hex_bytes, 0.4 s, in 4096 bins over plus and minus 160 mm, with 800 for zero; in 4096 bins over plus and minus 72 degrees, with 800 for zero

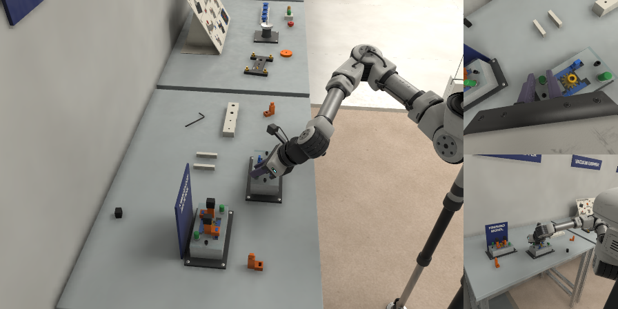R 76 869 957, -62 72 31, 45 0 89, 23. Base. Camera 952, 0 64 76, 100 0 0

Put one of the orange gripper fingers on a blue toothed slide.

8846A069082C7F77D475A800800800
